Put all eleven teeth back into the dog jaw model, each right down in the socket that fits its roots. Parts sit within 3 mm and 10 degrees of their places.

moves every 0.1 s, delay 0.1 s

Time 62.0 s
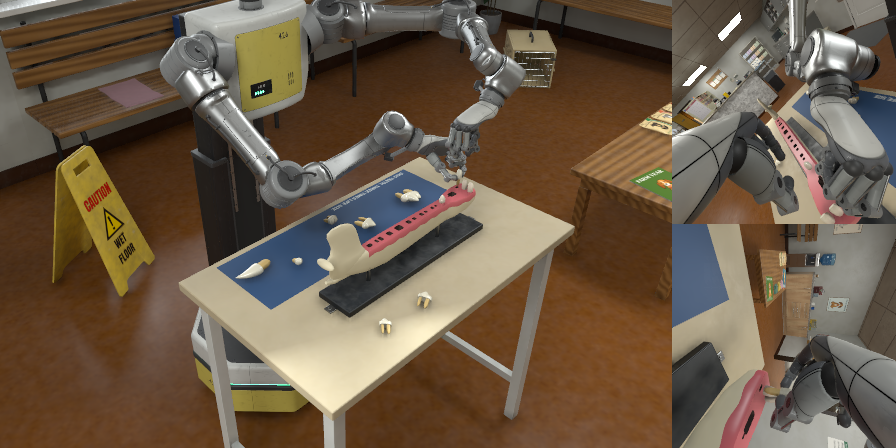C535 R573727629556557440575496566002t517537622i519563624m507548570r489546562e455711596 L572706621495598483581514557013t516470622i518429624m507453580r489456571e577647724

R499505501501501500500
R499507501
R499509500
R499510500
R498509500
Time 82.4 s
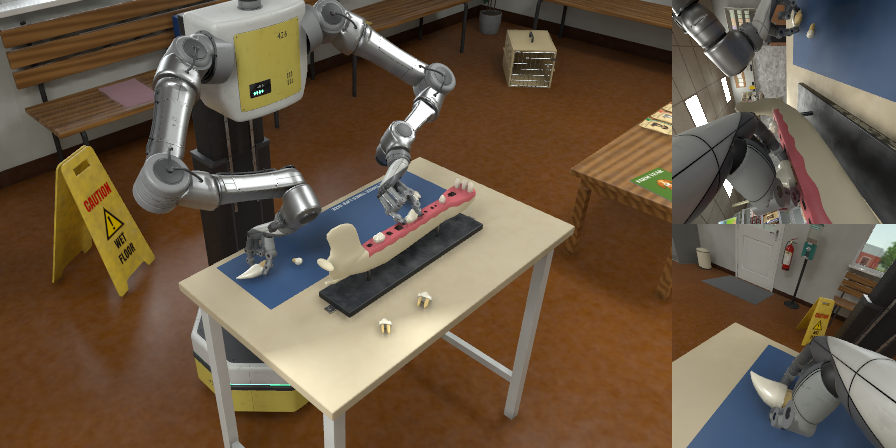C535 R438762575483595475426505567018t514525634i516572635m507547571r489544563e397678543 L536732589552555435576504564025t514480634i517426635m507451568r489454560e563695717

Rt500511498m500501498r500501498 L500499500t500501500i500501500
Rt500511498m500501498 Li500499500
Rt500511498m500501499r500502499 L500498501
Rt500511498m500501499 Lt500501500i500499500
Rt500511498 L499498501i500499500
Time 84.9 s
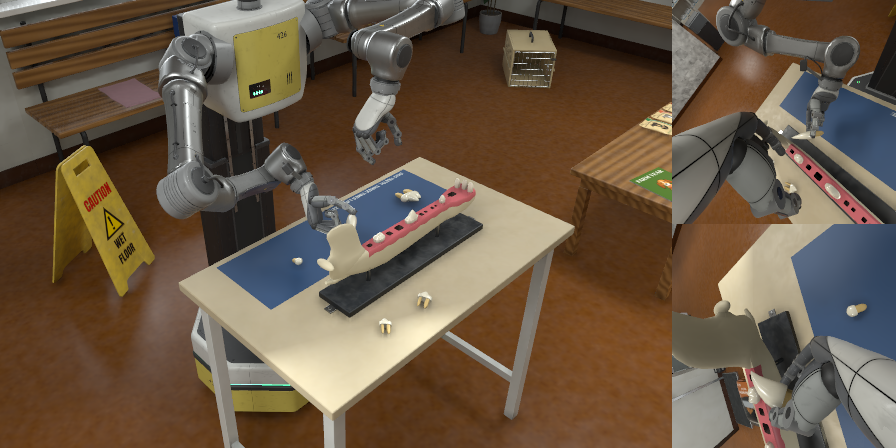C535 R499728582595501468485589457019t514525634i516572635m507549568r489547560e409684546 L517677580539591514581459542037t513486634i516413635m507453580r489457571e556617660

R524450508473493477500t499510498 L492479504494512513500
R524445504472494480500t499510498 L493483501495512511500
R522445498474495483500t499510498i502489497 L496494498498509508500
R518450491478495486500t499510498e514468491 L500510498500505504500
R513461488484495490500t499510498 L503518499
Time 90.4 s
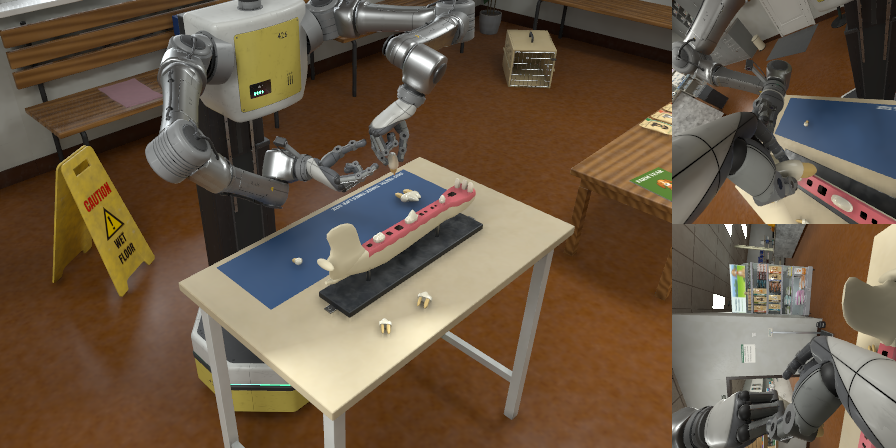C535 R507680577588457520537535414039t512513634i516588636m506547579r489544570e410656538 L524688586518598493597483515008t516467634i517433635m507452567r489453560e567632672

R499479468473480514500e454432503 L522510520496511503500
R503489466473480514500e464453507 L523510519496511504500
R505499463473480515500e481460508 L524510519496512505500
R507506462473480516500e503461508 L524510520496512504500
R509511461472481516500e522462508 L525510520496512504500
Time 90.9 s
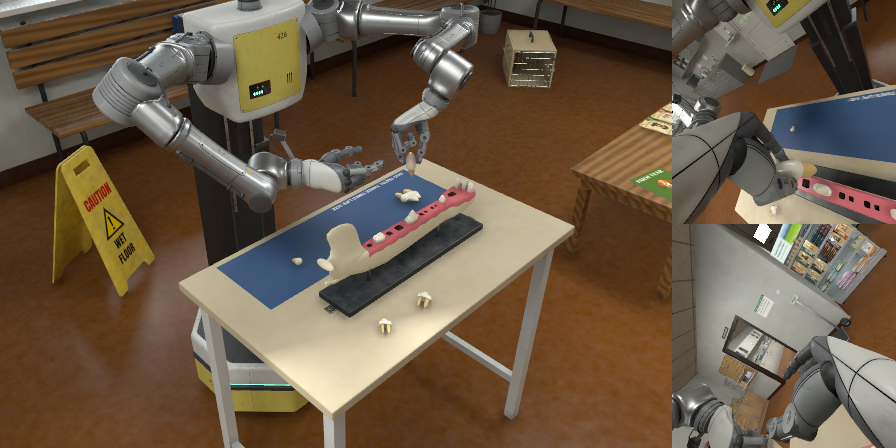C535 R508675561577499564563506423039t512513634i516588636m506547580r489543572e390624539 L537694596508598481599490494008t516467634i517433635m507452567r489453560e572640685

R511516462472482516500e534471507 L525510520496513505500
R513521464473482515500e545479507 L524510519496513505500
R513526465473481515500e558484509 L524511519495513504500
R513532467472481516500 L523511519495514504500
R514539469472481515500 L523511519495514505500
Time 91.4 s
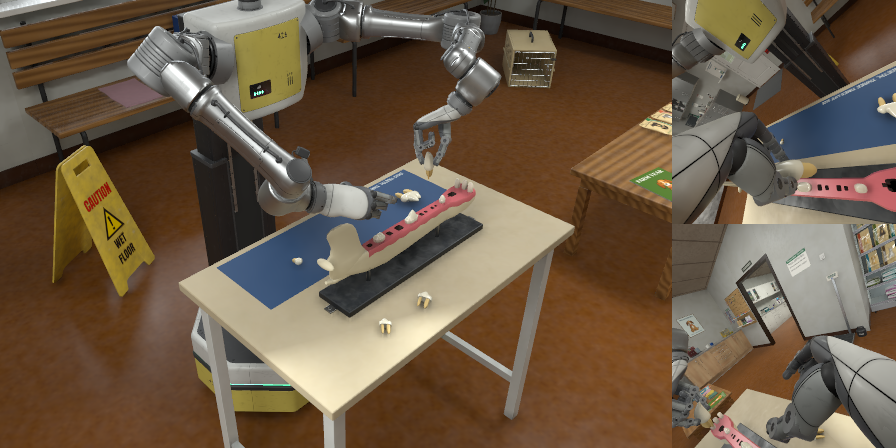C535 R513689541545551573587494451039t512513634i516588636m506547580r489543572e408610543 L549700606494596471596497471008t516467634i517433635m507452567r489453560e575647695

R514546472473481514500 L523511518495514505500
R513552475475482514500 L522513518495514505500
R511556479477484513500 L521513517495515504500
R509559484479485511500 L520514516495515504500
R508562488481487509500 L518516515496514504500e498509492
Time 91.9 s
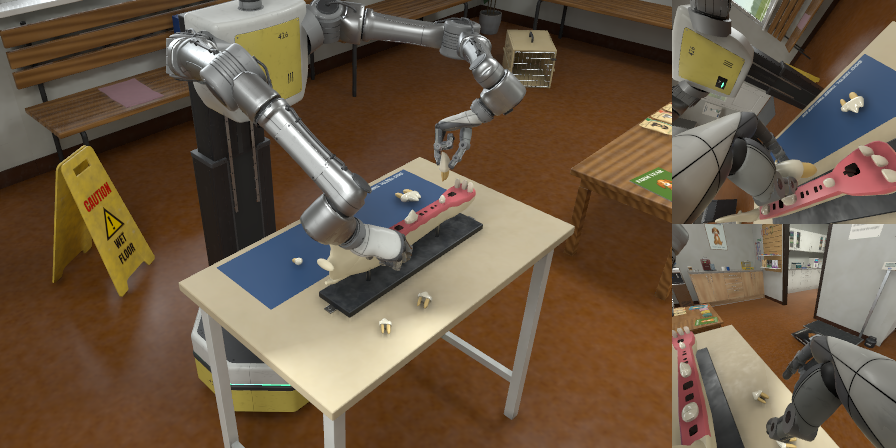C535 R518718525507586550599502484039t512513634i516588636m506547580r489543572e439621549 L561707615476591465584501446008t516467634i517433635m507452567r489453560e575654700

R505565493484489507500 L515519512496513504500
R503566498489492505500 L512522509496511503500
R500557502494496503500 L507520506498507502500
R498540506497499501500 L502513503
R498522507 L498506501500501499500
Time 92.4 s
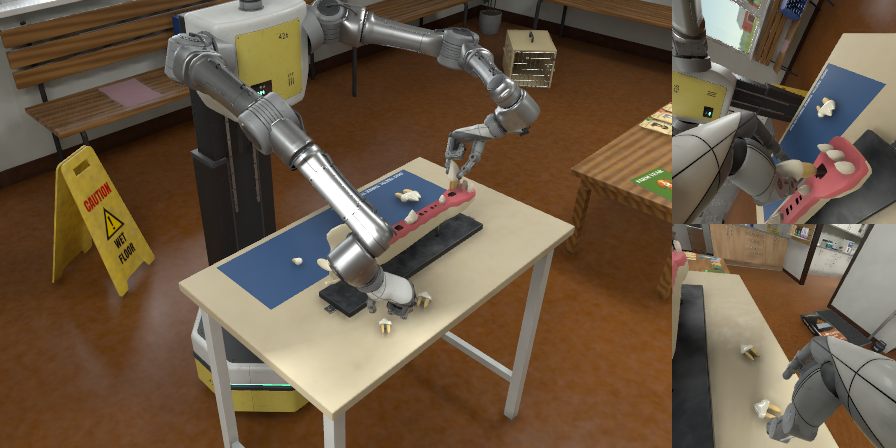C535 R520750520491594532599510498039t512513634i516588636m506547580r489543572e454649556 L568718620463586465572503431008t516467634i517433635m507452567r489453560e574660698

R497508505
L498499501
hold
hold
R498506504t500501500i500497500 L499501500499502500500
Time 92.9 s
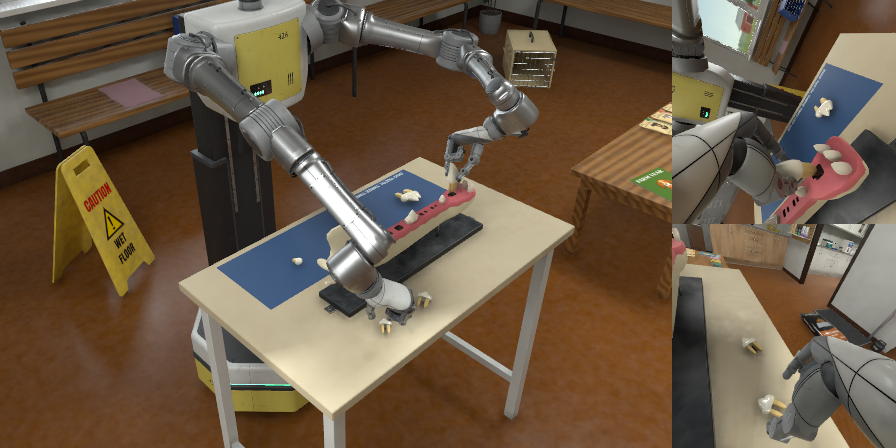C535 R520754521491595531599510498039t512513634i516588636m506547580r489543572e455653556 L568719620464587465572502430008t516467634i517433635m507452567r489453560e574661698

R497512506t501503500i500496500 L499502500498504499500
R496514506i500495500 L499503500498504499500
R496513506i500495500 L498504500499503500500
R497510506t500502500i500494500 L498507500499502500500
R497507505t500502500i500494500 L499510500
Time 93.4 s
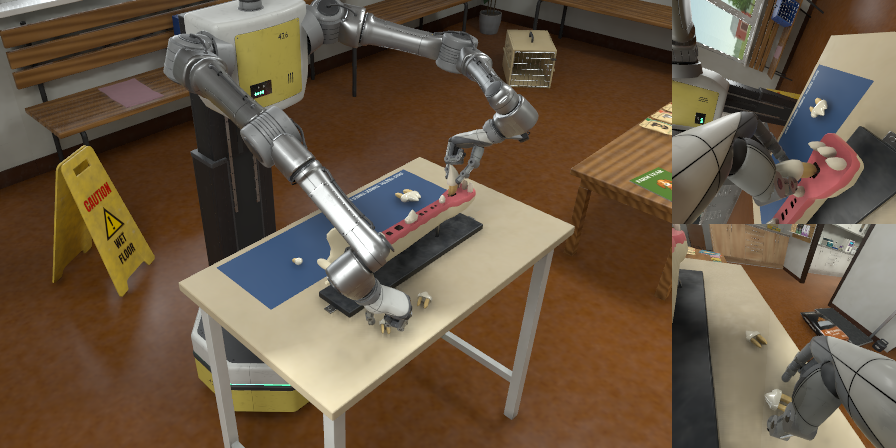C535 R519761523491595531599510498033t513516634i516582636m506547580r489543572e455657557 L568721620462586465568500426008t516467634i517433635m507452567r489453560e574663697

Rt501503500i500494500 L499511501
Rt501504500i500494500 L498511501
Rt501504500i500494500 L499511500
Rt501504500i500493500 L499510500
Rt501504500i500493500 L499507500
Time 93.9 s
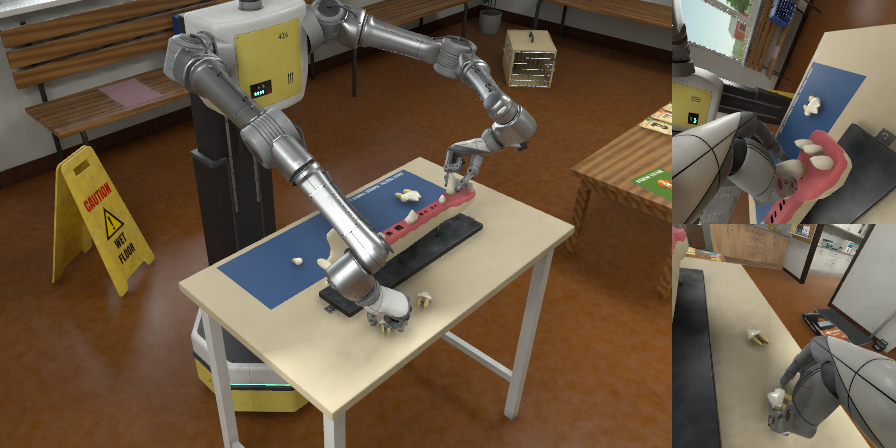C535 R519762524492595531600509498024t514521634i517575636m506547580r489543572e455658557 L568728620462586465567500426008t516467634i517433635m507452567r489453560e573666696

Rt501505500i500493499 L499503500
Rt501505500i500493499 L499501501
Rt501504500i500494500
Rt500501500i500499500
Rt500505499i500495498m500500499r500500499
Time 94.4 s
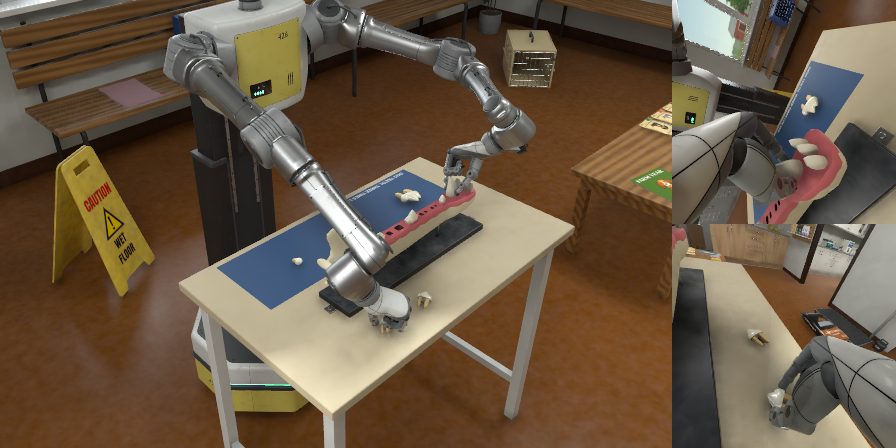C535 R519762524492595531600510498016t514525634i517568636m506547580r489543572e455659557 L568729620462586465567499426008t516467634i517433635m507452567r489453560e572668696

Rt501510498i501491497m500500496r500500497
Rt501512497i501490496
R498498501t501511497m500500497r500500497 Lt501492498i501508498
R498489501500501500500t501512497i502489497m500500497r500500497 Lt500497499i500503499
R498475502t500509499i501493499m500500497r500500497 L499498500t500501500i500499500
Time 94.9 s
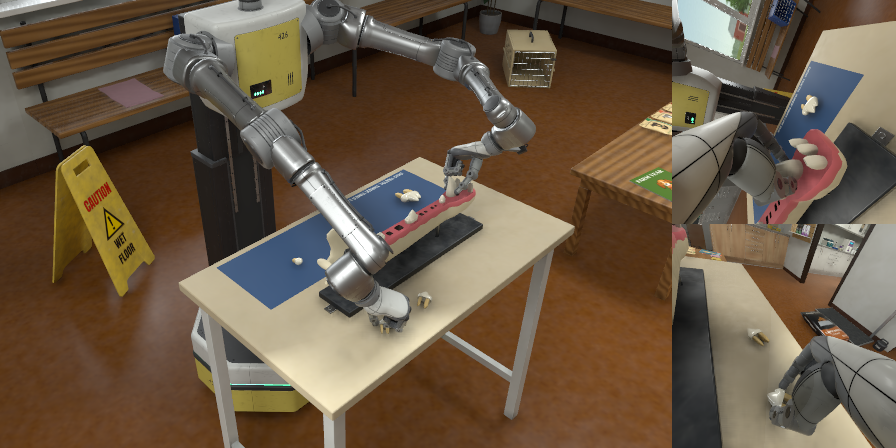C535 R519762524491595531599510498014t515526634i517567635m507548576r489543568e455659557 L568729620462586465567499426009t516467634i517432635m507452567r489453560e572668696

R499453504t500507499i501494499m500500497r500500497 L498497501
R500436507t500506499m500500497r500501497 L498497501t500501500
R501429511t500507499i501493498m500500497 Lt500501500i500499500
R501429516t500508498i501492497m500500497r500501498e499439508 L499497501t499503500i500497500
R501431521503501497500t500510498i501491497r500501498e494443509 Lt499506500i500493500m500501504r500501503
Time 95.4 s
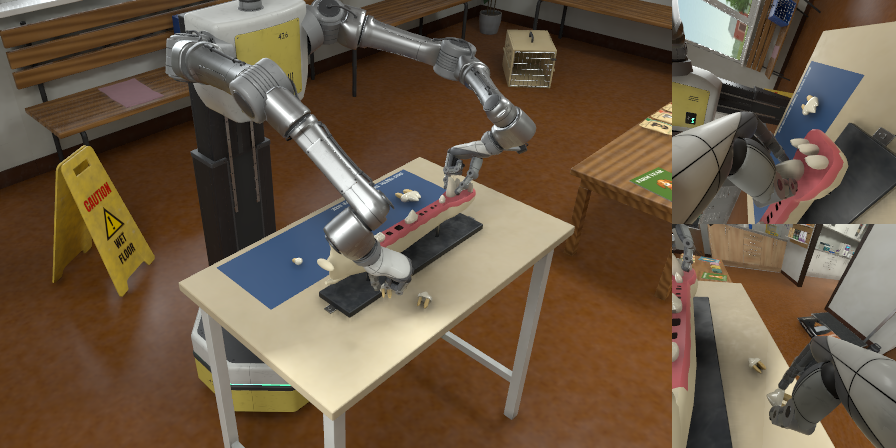C535 R519733527492595530600509496015t515526634i517567635m507548571r489544563e452630555 L568729620462586465567499426012t515469634i517430636m507452567r489453560e573667696

R501433525506504492500t500511497i501490497m500501498e481448504 L499497501t499509500i500491500m500501506r500501506
R501440530511508484500t501513497i502489497r500501498 L499492501t499508500i500492500m499500507r500501506
R500446535516512477500t501512497r500501499 L499484502500498500500m499500507r500501506
R499456536518514472500t500512498m500500499r499501499 L490471501498489500500m500500506r500502504e507486516
R499466537519515470500t500512498i501489497 L480459499495480501500r500502504e509482535
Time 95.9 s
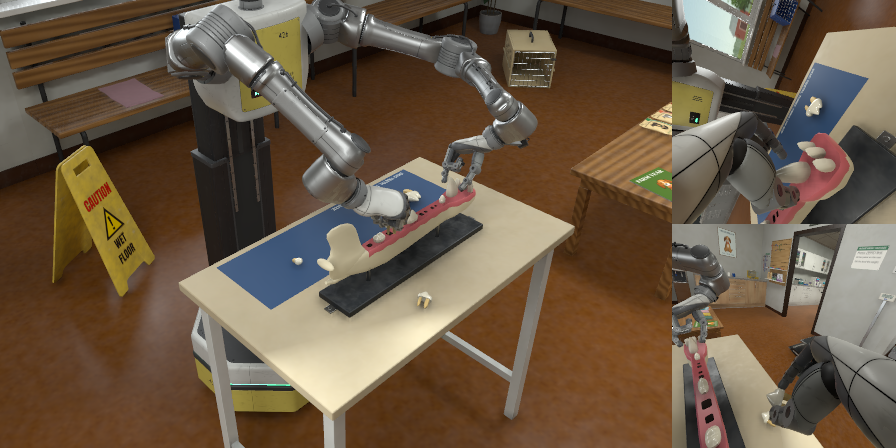C535 R522701544523586545597484481014t515527634i518567635m507549569r489546561e434603553 L568724621463585464570500428026t514479634i517420636m507453577r489455568e573665697

R499475537520515470500t501512498e426567464 L471456496494476502500i499500500m500500502e507483538
R500481536520515470500t501512497e439586472 L465460492494476502500
R500489533518514471500t500512497e454598483 L464467490494477503500m500500501
R501495530517514472500t500512497e472597494 L464471489494478503500
R502502531518515471500t500511497e492595504 L462473486494478502500
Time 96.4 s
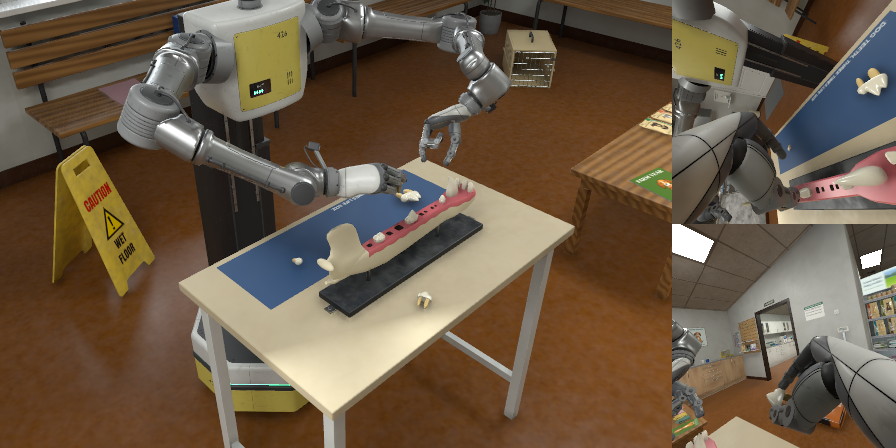C535 R524689564571545554571452448014t515527634i517567635m507549568r488546560e399636537 L552704616483581444593495464027t514479634i516419636m507453580r489457571e576656717

R503508536519516469500t500511497e510597513 L459473484494476502500
R504516541519517469500t500511497e525601525 L458477480493475503500
R505526544519517470500t500512498e536604539 L459483476492474503500
R506531541517515474500t500512498e538591547 L466491476493479502500
R505531534513511480500t500512498 L479501481495489502500
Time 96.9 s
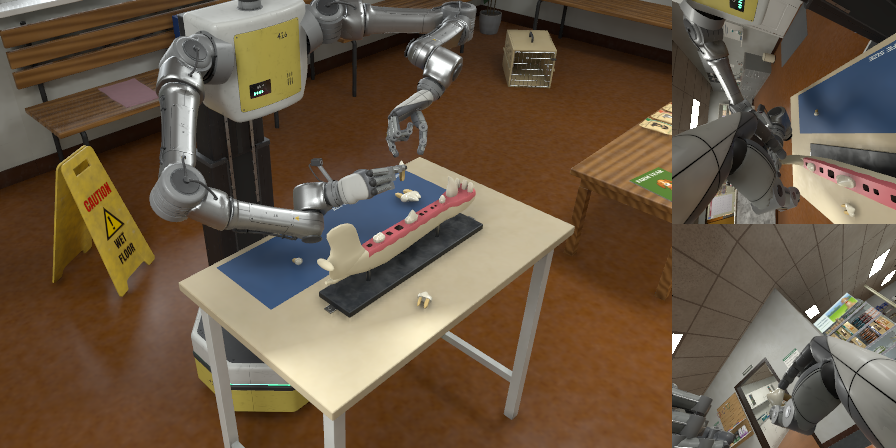C535 R527695584592486536525450417014t515527634i517567635m507549568r488546560e403686546 L533692604509575434599496509027t514479634i516419636m507453580r489457571e577649721

R503522522508506487500t500512497 L491506487
R501511511t500512497 L497504494498499501500
Rt500510498i501490497
Rt500506499i501494498
Rt500505499i501495499m500500502r501500502
